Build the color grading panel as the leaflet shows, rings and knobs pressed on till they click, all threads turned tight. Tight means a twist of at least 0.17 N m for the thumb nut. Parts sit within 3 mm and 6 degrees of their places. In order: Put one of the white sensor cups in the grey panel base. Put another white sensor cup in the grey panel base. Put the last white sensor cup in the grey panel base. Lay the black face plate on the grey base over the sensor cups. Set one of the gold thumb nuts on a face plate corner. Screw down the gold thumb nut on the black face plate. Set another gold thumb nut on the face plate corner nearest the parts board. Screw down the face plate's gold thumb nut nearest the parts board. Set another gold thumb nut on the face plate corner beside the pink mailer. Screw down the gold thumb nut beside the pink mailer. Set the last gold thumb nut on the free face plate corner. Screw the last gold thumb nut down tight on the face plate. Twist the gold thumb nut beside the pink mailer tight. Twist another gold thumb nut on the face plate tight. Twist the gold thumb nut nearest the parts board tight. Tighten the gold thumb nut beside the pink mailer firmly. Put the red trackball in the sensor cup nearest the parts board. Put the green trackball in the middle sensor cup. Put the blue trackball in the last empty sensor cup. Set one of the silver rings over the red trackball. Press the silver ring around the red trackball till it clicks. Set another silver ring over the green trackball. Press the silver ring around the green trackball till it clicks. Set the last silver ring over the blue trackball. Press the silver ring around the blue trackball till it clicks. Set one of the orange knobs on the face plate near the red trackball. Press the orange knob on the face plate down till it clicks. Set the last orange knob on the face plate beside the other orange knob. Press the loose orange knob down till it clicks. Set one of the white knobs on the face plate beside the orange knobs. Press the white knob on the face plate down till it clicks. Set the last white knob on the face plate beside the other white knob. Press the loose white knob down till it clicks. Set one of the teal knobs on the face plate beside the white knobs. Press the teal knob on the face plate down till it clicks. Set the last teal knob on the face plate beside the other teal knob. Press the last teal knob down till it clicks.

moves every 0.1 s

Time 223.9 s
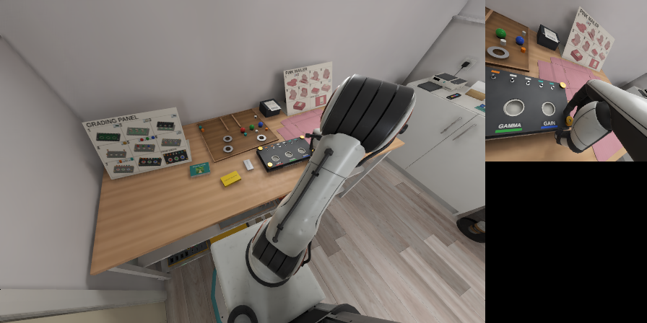C552 R599668400500600500520500598024t522536676i522599679m509562605r486557594l470556584e548540304

R535499485
R534500510
R515500528
R484500527
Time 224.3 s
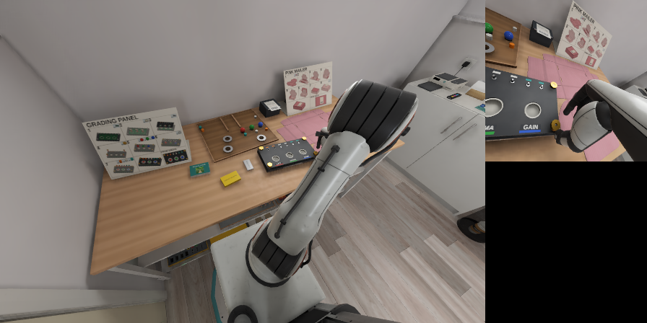C552 R609669406500600499520501598027t520532677i522598678m509562605r486557594l470556584e554544307

R463499513
R464498490
R483498471t503503499
R513499471t500501500
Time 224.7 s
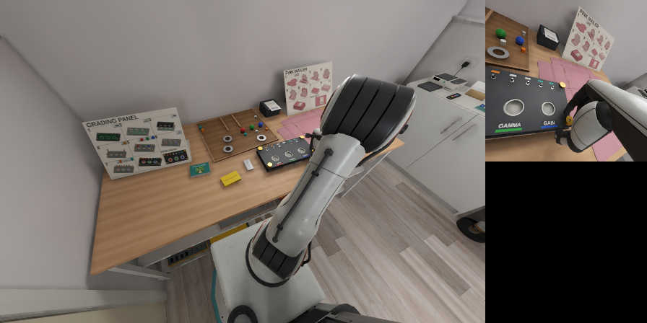C552 R599668401500600500520500598024t522536676i522599679m509562605r486557594l470556584e548540304

R535500485
R535500509t499499500
R514500528
R483500528
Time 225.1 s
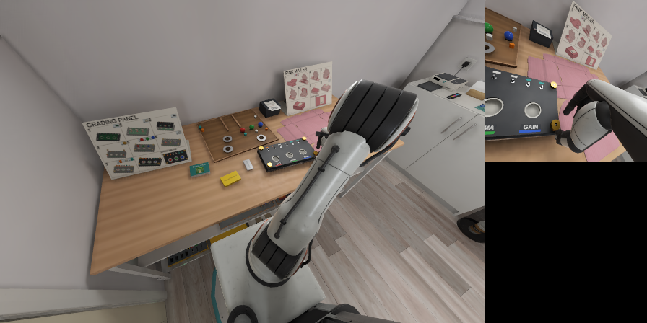C552 R609669406500600499520501598027t519532677i522598678m509562605r486557594l470556584e554544307

R463499514
R464498489t506505500
R484499470
R514499471t501501500
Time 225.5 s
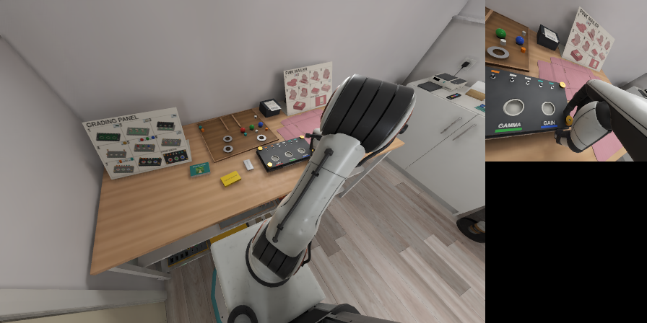C552 R599668401500600500520500598024t522536677i522600679m509562605r486557594l470556584e548540304

R533499484
R521500502
R496500516
R488500514
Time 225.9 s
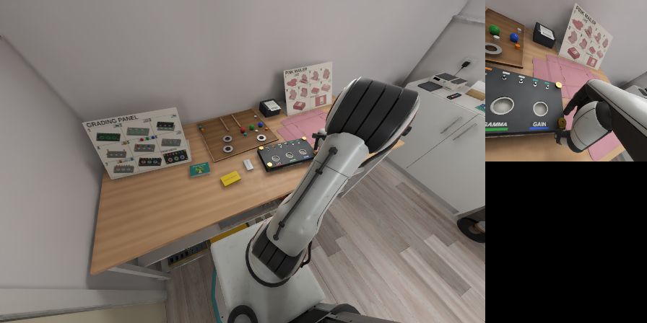C552 R604668403500600500520500598023t522536677i522598678m509562605r486557594l470556584e551542305

R494499505
hold
R499499499
hold
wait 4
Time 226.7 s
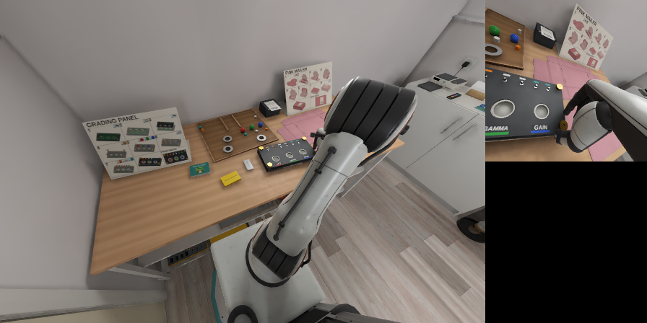C552 R604668403500600500520500598023t522536677i522598678m509562605r486557594l470556584e551542305

R499493500
R500489499
R501491496
R501497493
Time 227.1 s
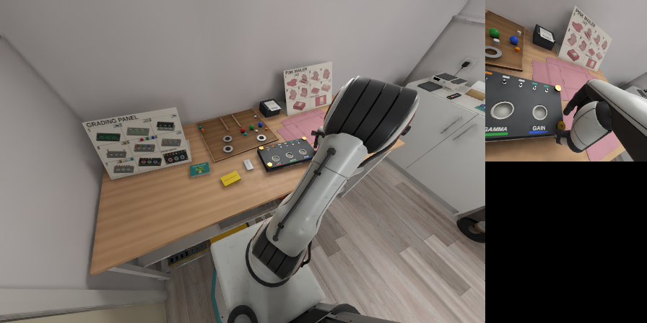C552 R604665403500600500520500598023t522536677i522598678m509562605r486557594l470556584e550541304

R500504495
R500509498
R499508499
hold
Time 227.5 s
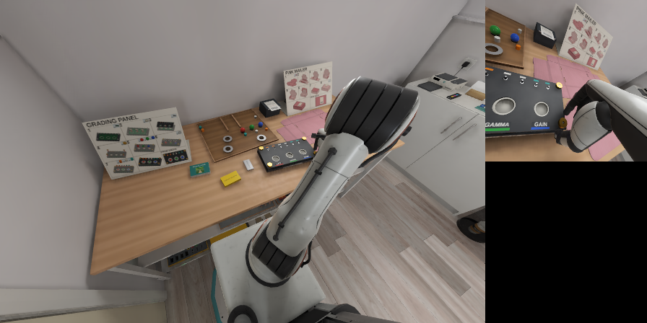C552 R604668401500600500520500598023t522536677i522598678m509562605r486557594l470556584e551541305

hold
R487499493
R481499486
R503499485
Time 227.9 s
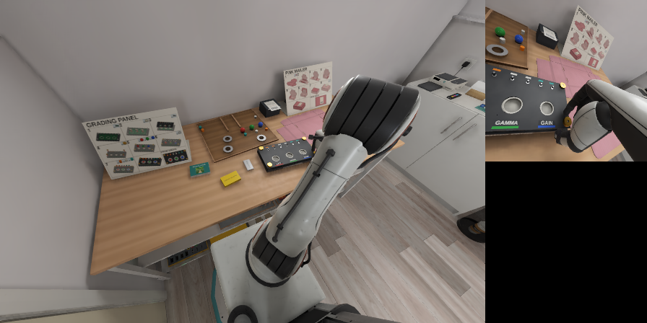C552 R600668399500600500521500598023t522536677i522598678m509562605r486557594l470556584e548540302

R530499491
R533500511t499500500
R514500529
R484500529
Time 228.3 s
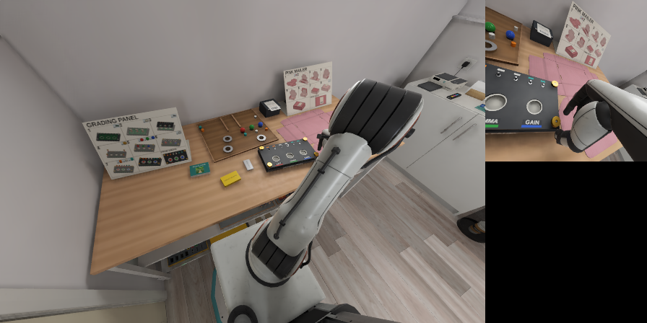C552 R609668403499600500520500598023t521536677i522598678m509562605r486557594l470556584e553543306

R463499514
R464498490t506504500
R484499470
R515499471t501500500
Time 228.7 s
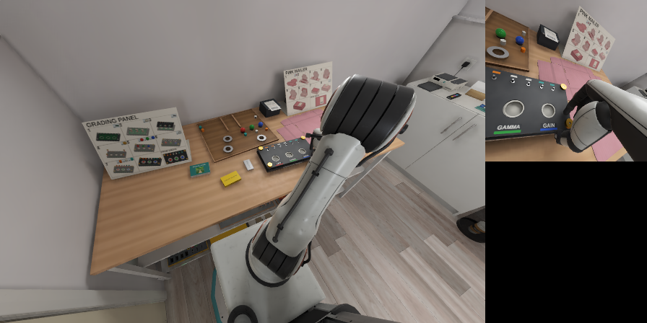C552 R599668400501600500520500598023t522536677i522598678m509562605r486557594l470556584e548540303

R535499486
R534500510t499500500
R515500529t499500500
R484500529
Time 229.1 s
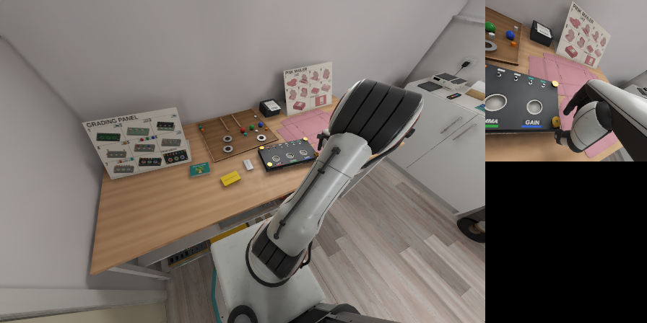C552 R610668401500600500520500598023t522535677i522598678m509562605r486557594l470556584e554543307

R463499513
R465498489t505504500
R484499471
R514499471501500500500
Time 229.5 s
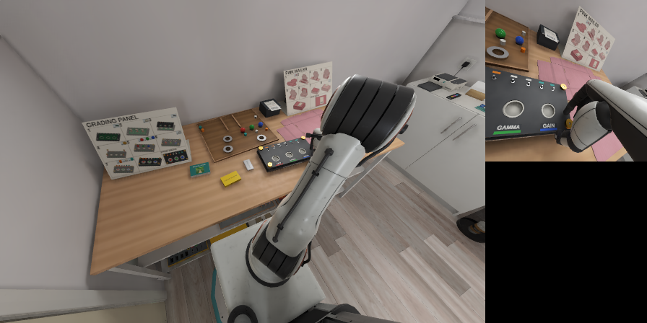C552 R599668400501600500520500598023t521536677i522598678m509562605r486557594l470556584e548540303

R535499485
R534500510
R514500529
R484500528
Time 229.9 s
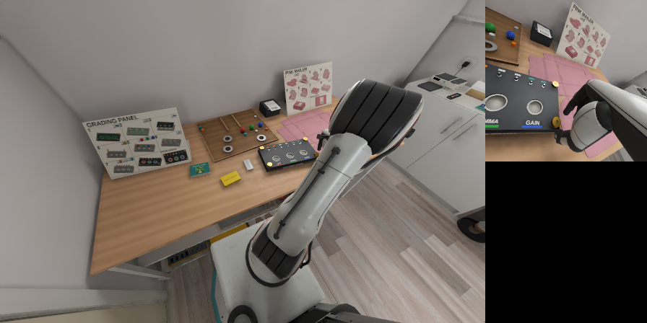C552 R609668403500600500520500598024t521535677i522598678m509562605r486557594l470556584e553543306

R463499514
R465499490
R485499470
R515498471
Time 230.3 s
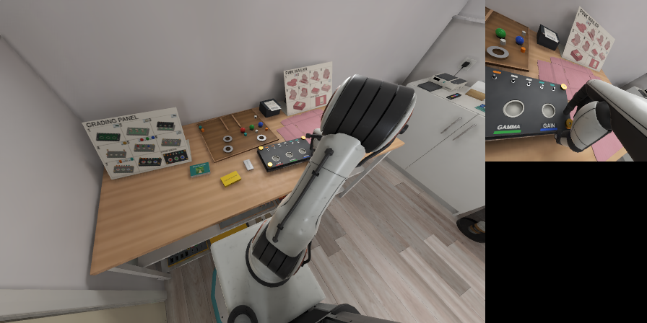C552 R599668400501600500520500598023t522535677i522598678m509562605r486557594l470556584e548540303

R535499486
R533500510
R515500528
R485500529
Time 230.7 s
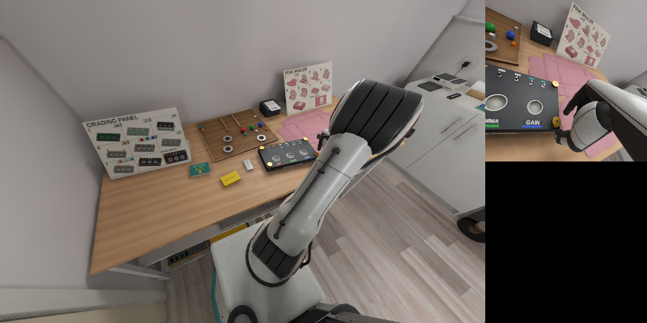C552 R610668403500600500520500598023t522535677i522598678m509562605r486557594l470556584e553543306

R463499514
R464498490
R483498470
R514499470
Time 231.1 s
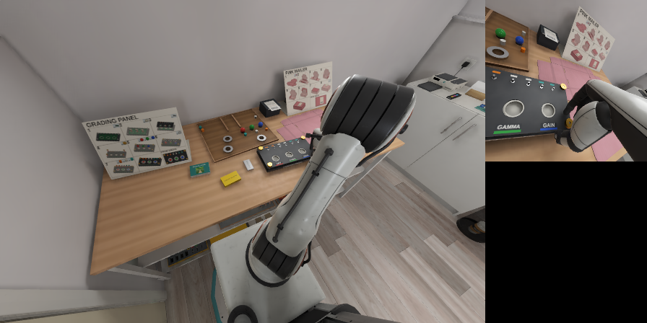C552 R599668400501600500520500598023t522535677i522598678m509562605r486557594l470556584e548540303

R535499485
R534501510
R515500529
R485500528
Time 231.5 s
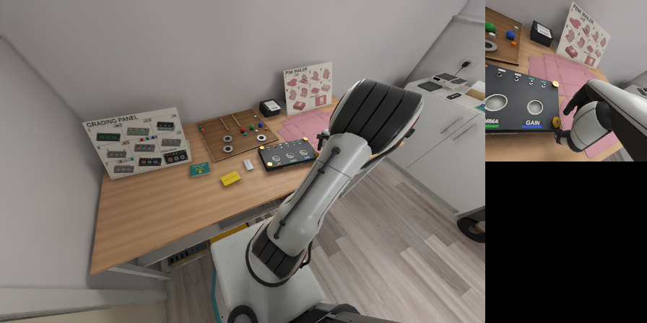C552 R610668403500600500520500598024t521535677i522598678m509562605r486557594l470556584e554543306

R463498513
R464498490
R482499471
R515499471
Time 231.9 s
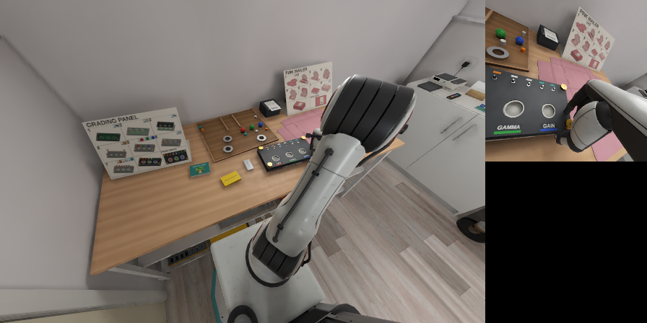C552 R599668400501600500520500598023t522535677i522598678m509562605r486557594l470556584e548540303

R533499484
R522500503
R496500516
R488499514
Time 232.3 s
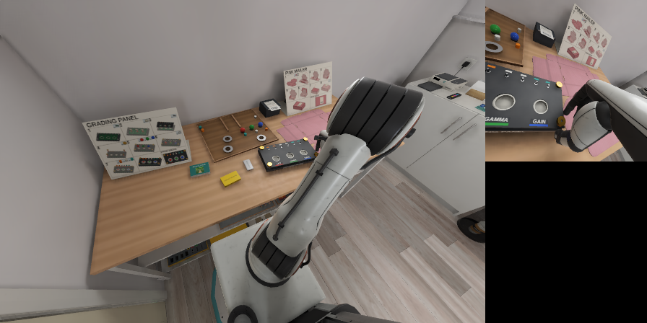C552 R605668400500600500520500598023t522535677i522598678m509562605r486557594l470556584e551541304

R494499505
hold
hold
hold
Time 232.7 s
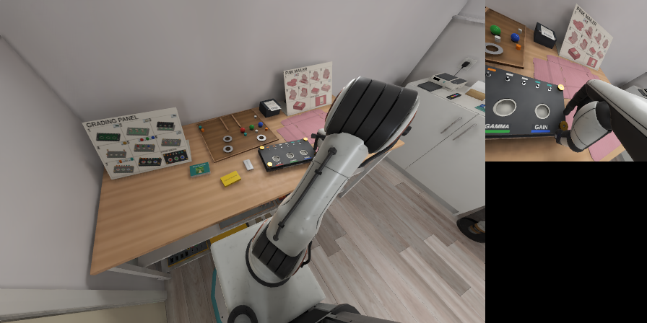C552 R604668402500600500520500598023t522536677i522598678m509562605r486557594l470556584e551541305

hold
hold
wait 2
R500493499
R500489498
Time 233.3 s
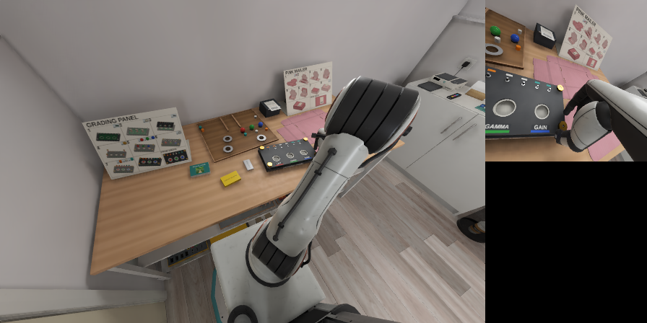C552 R604667401500600500520500598023t522536677i522598678m509562605r486557594l470556584e550541304

R501491495
R502498493
R501505495
R500509497
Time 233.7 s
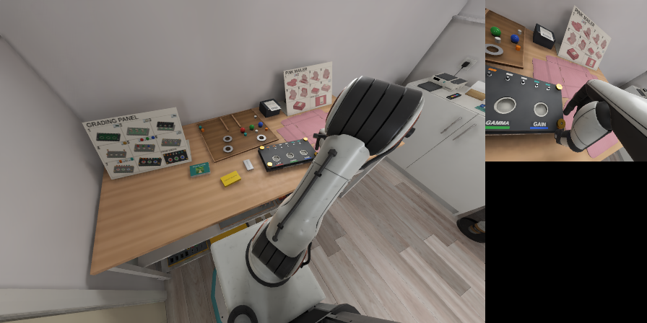C552 R605667400500600500520500598023t522536677i522598678m509562605r486557594l470556584e550541303

R499508499
hold
hold
hold
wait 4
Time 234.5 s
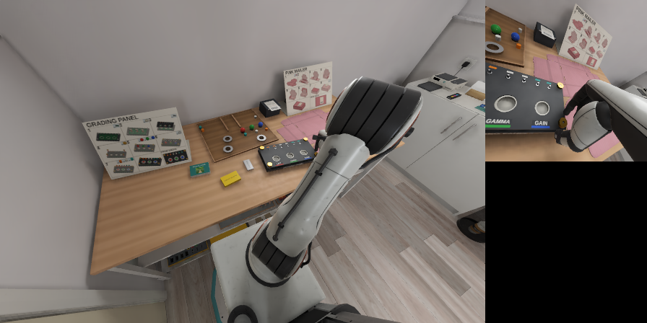C552 R605668400500600500520500598023t522536677i522598678m509562605r486557594l470556584e551541304

R487499493
R480499487
R503499486
R530499491
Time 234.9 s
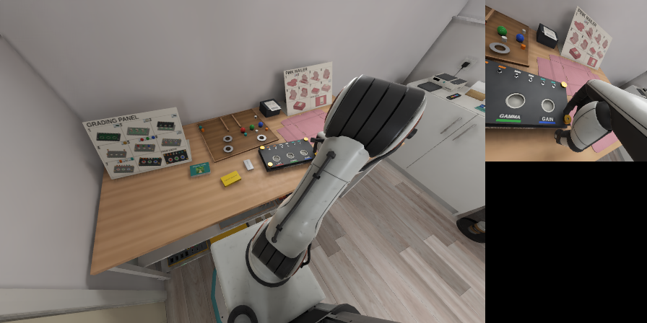C552 R604668395501600500520500598024t522536677i522600679m509562605r486557594l470556584e549539301

R534500510
R515501528
R484500528
R463498514
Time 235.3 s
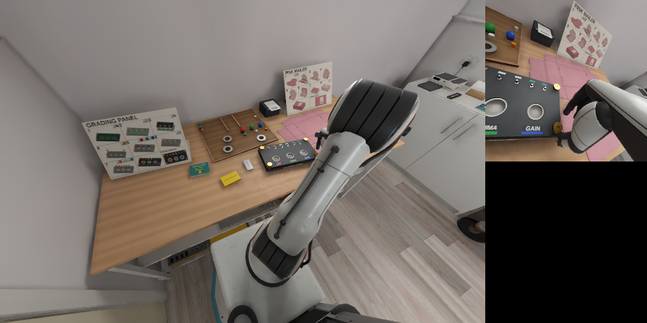C552 R606669404500600499520501598027t517532677i522598678m509562605r486557594l470556584e553543306

R464498490
R485499470
R515499471
R535499486
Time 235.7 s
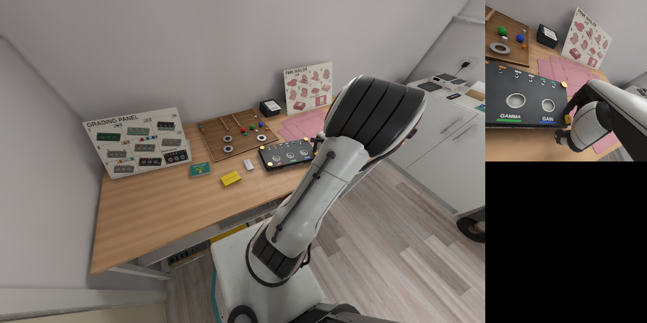C552 R604668395501600501520499598024t522535677i522599679m509562605r486557594l470556584e549539301

R534500510
R515501528
R484500528
R463499514
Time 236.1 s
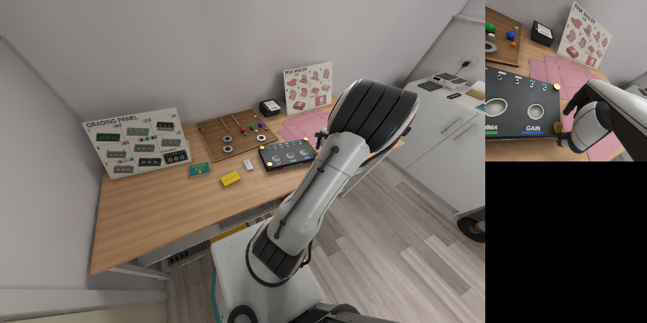C552 R606668404500600499520501598027t518532677i522598678m509562605r486557594l470556584e553543306

R465498490
R482499470
R514499471
R535499486
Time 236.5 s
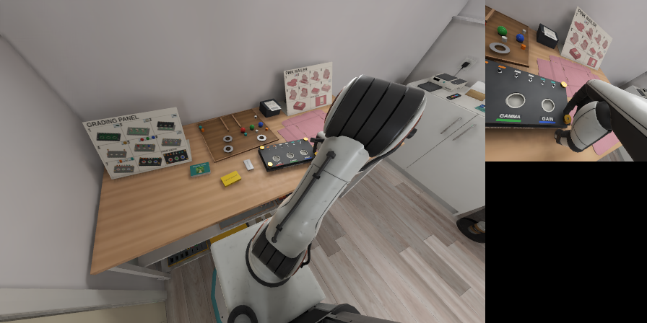C552 R604668396501600501520499598024t522535677i522600679m509562605r486557594l470556584e549539301

R534500510
R514501528
R484500527
R463498514
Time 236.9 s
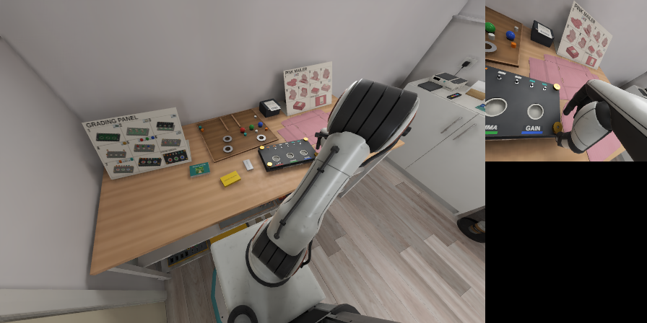C552 R606669404500600499520501598027t517532677i522598678m509562605r486557594l470556584e553543306

R464498490
R483499471t504504499
R514499471t501501500
R535499485
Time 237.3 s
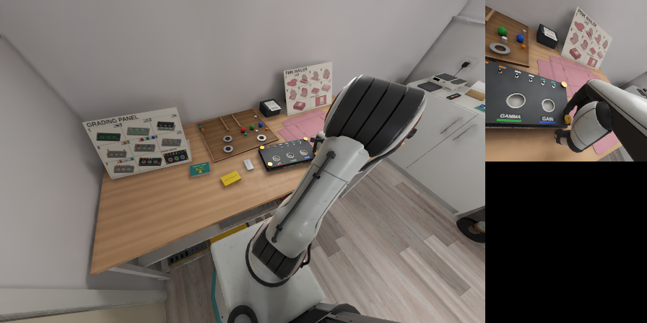C552 R604668396501600501520499598023t522536677i522599679m509562605r486557594l470556584e549539301

R534500509t499499500
R514501528
R484500528
R463499514
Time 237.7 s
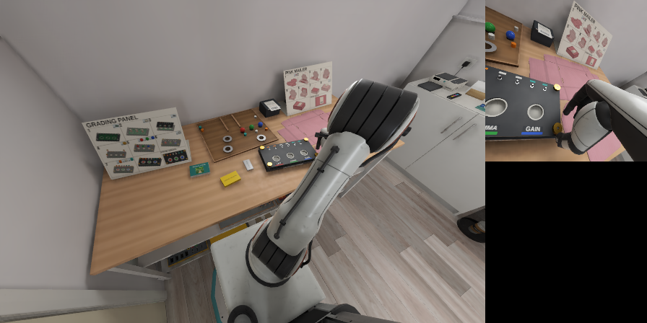C552 R606669404500600499520501598028t515530677i522598678m509562605r486557594l470556584e553543306

R464498490t506505500
R482498471t505505500
R512499471t501501500
R534500486
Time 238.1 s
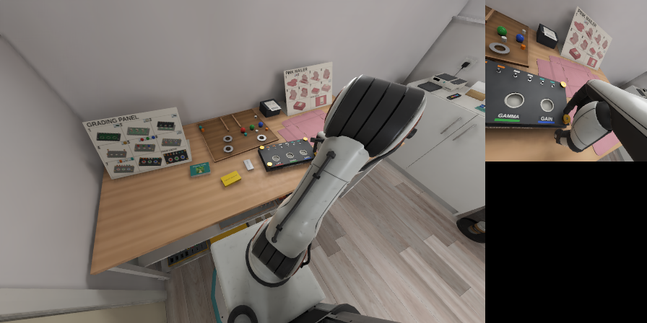C552 R605668395501600501520499598024t522536677i522600679m509562605r486557594l470556584e549539301

R533501509i499496499
R513500528t499500500
R484499528i500499500
R463498514
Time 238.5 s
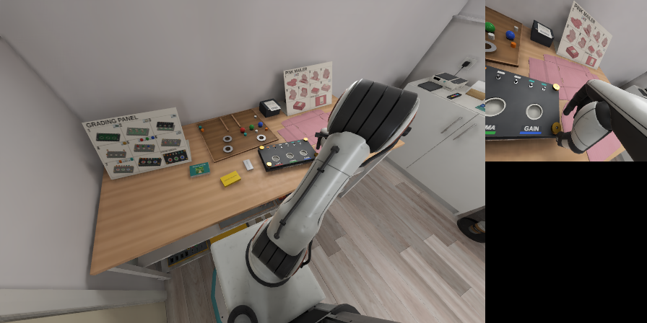C552 R606669404500600499520501598027t515531677i522598678m509562605r486557594l470556584e553543306

R464498490t505503500
R482499471t507505500
R513499471t502501500
R532499485t500500499
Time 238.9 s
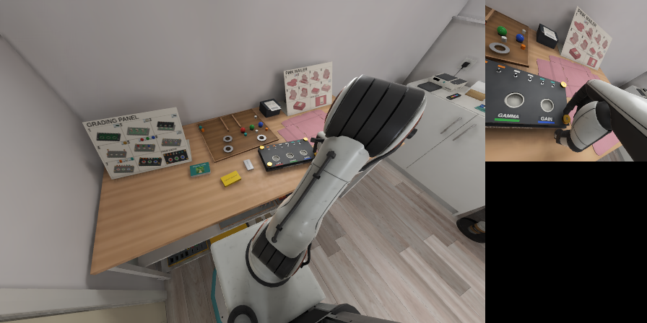C552 R605668395501600501520499598024t522536677i522600679m509562605r486557594l470556584e549539301

R521500503
R494501516t499500500
R487499514
hold
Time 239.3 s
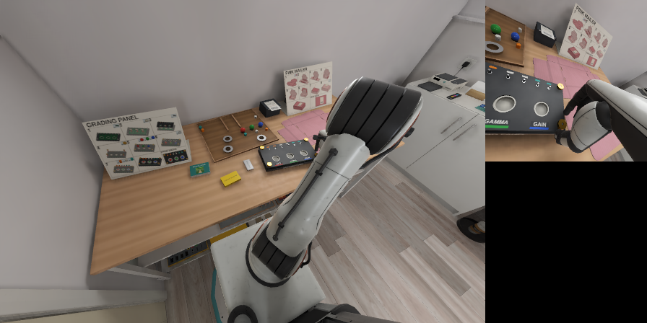C552 R605668399500600500520500598023t521535677i522598678m509562605r486557594l470556584e551541304

R498499500
hold
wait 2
R500494499
R500488499
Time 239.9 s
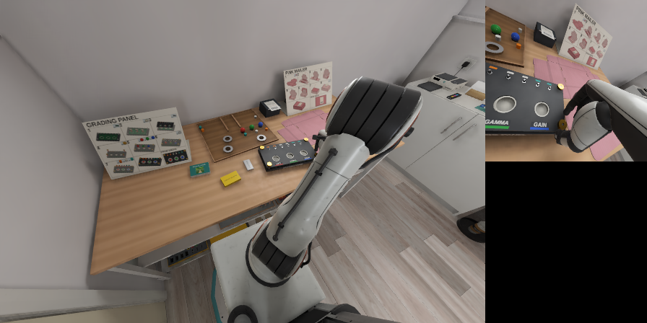C552 R605668400500600500520500598023t521535677i522598678m509562605r486557594l470556584e550541303

R499480499
R499477499
R500479500
R500486499
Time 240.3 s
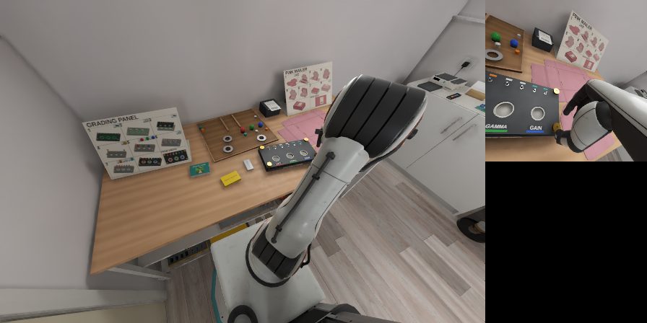C552 R605659400500600500520500598023t521535677i522598678m509562605r486557594l470556584e548539300

hold
R499498500
hold
hold
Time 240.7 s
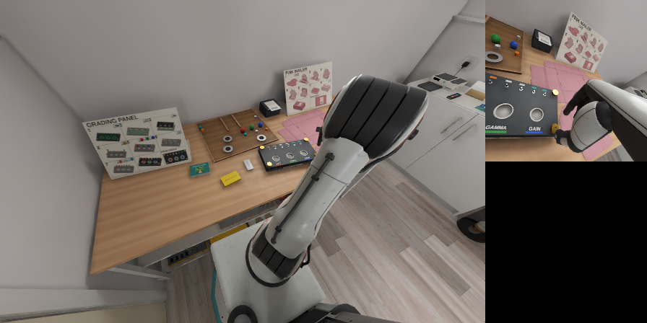C552 R605658400500600500520500598023t521535677i522598678m509562605r486557594l470556584e547538299

Ri499500500
Rt500494501i499507501
Rt500479503i499524503
Rt500463501i500534501
Rt500459497i501539496
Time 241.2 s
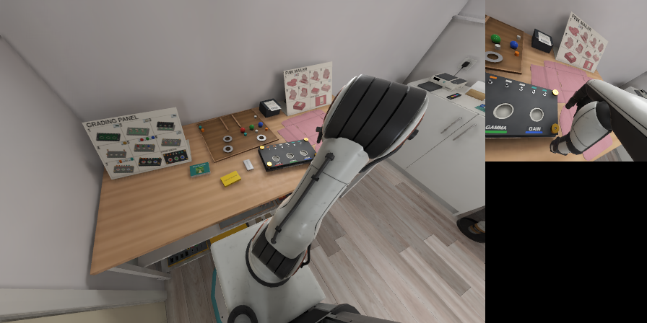C552 R605658400500600500520500598069t521505679i521629680m509562605r486557594l470556584e547538299

Rt500471496
hold
Ri500503499
hold
R499499499t500508502i500498501
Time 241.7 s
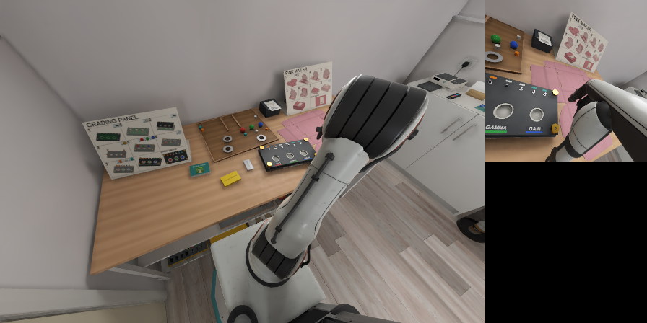C552 R605658400500600500520500598100t521484675i522648676m509562605r486557594l470556584e547538299

R498499497500502500500t500514502i499492502
R496498495500503500500t500515501i499488502
R495498495500503500500t500511500i500490500
R495498494500504500500t500509499i500496498
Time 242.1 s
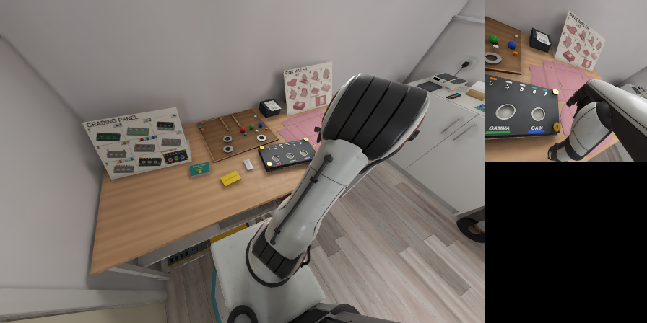C552 R604657398500600500524500597073t521502677i521631680m509562605r486557594l470556584e546538298

R493498489500505500500t500511500i500498498
R490499483500507500500t500512500i500495499
R489499481500507500500t500512500i500489500
R489500481500507500500t500509498i500489500
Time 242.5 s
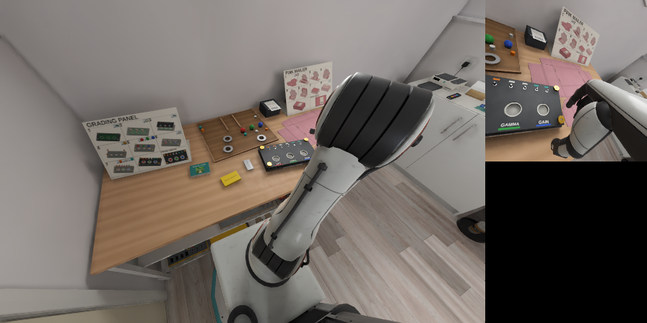C552 R600657391500600501534499594054t521517677i521623678m509562605r486557594l470556584e541535293

R488500480499507500500t500508494i500489500
R486500478499507500500t500509487i500489494
R486499478499507500500t501508485i500488487
R488500480499507500500t500502492i502488480
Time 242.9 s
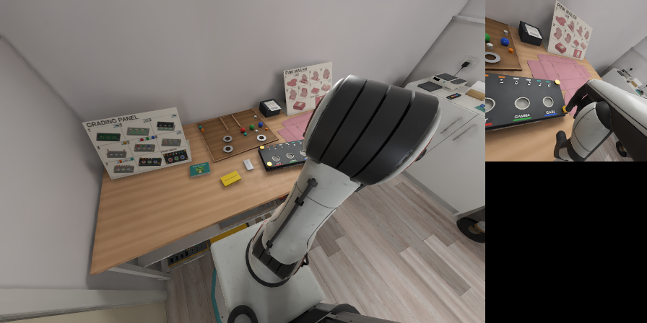C552 R594657382500600501545499590033t522529661i521605667m509562605r486557594l470556584e534533285

R495500489499507500500t501505491i502490485
R502500500499508500500t502509494i501495496
R506500506499508500500t502511494i499502504m500500499r500500499l500500499
R507500508499507500500t500498499i501497499m500500501r500500501l500500501
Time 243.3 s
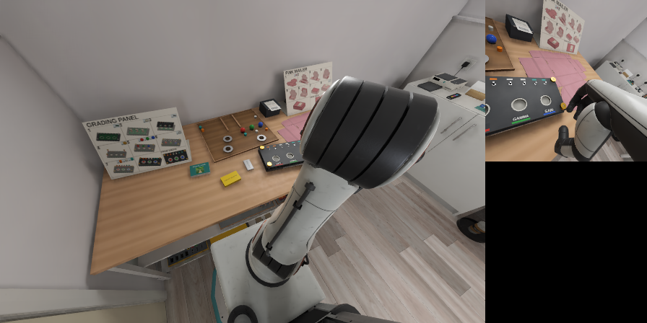C552 R595657382499600500555500584021t524538654i523600660m509562605r486557593l470556584e532532284

R510500514500507499500t500497500i501499497m500500501r500500501
R514499519500507499500t500499500
R515499521500508500500t500503500i500498499
R514500520500508500500t500503500i500496499m500500498r500500498l501500499
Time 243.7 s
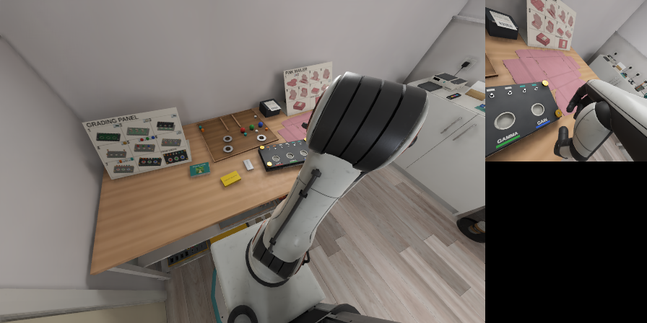C552 R601657391499600500564501577022t524537655i524597657m509562606r486557594l469556585e536534290

R511503517500507499500i500498500m500500499r500500499l501500500
R509505513500507499500t500502499i500498499l500500499
R508506511501508499500t500501500i499500500m500500501l500500501
R507506510501508499500i500501500
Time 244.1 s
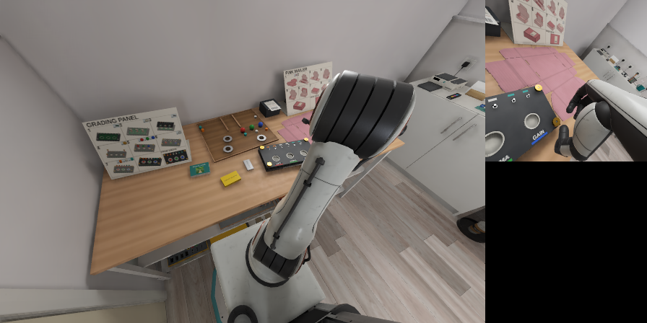C552 R605660397499600500572500570019t524539654i524595656m509562605r486557593l470555585e540536297

R505506506500506499500t500499500i500500501l501500500
R502506502500504499500t500499500
R500505500501504499500i500499500
R499505499501503500500
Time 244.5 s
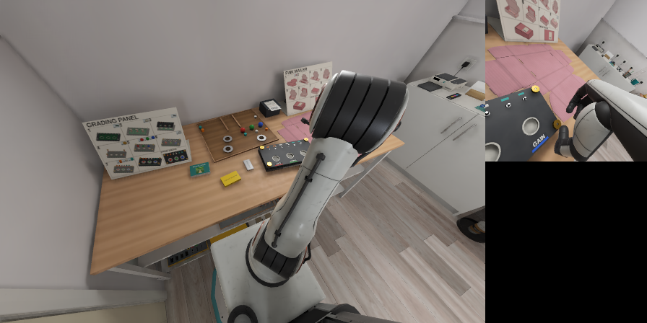C552 R606663398500600501576500564020t524538655i524595657m509562605r486557593l470555585e541537301

R499503499500502500500
hold
hold
hold
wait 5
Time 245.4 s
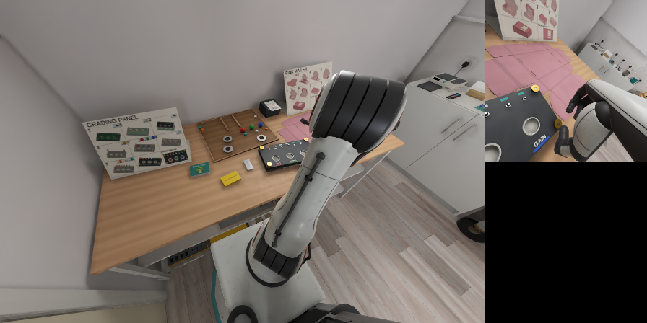C552 R605663398500600500577500564020t524538655i524595657m509562605r486557593l470555585e541538301

R499506499
R499513499
R499519499
R499520499
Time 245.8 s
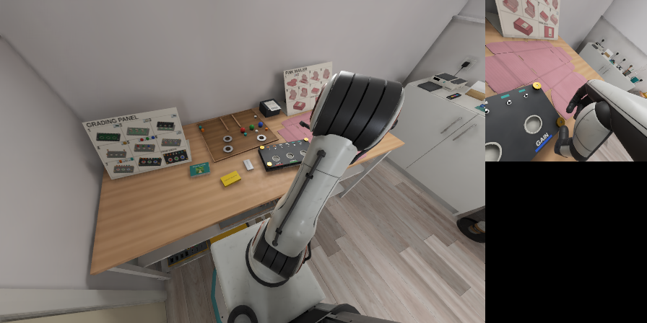C552 R605668398500600500577500564020t524538655i524595657m509562605r486557593l470555585e543539304

R499517499
R499512499
R500506499
hold
